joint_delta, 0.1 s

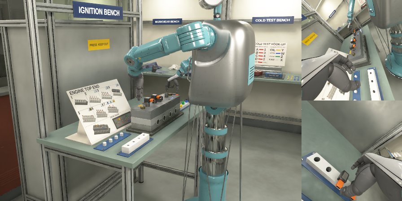R joints 74 70 -111 94 36 -26 65, 461 -419 112, 0 0 -100, 100 -1 0, 43, tips 15 7 125, 15 87 126, 6 44 74. L joints 79 108 -95 122 118 -50 -62, 270 397 265, 0 0 -100, -50 87 0, 32, tips 16 -23 124, 24 -70 125, 6 -70 125. Torso joints 451. Base. Camera -383 1492 572, 46 -85 -25, -88 -47 0

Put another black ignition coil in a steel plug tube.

R477489509485477508521501t500500500i500500500m500500499 L500500500500500500500501t500500500i500500500m500499500
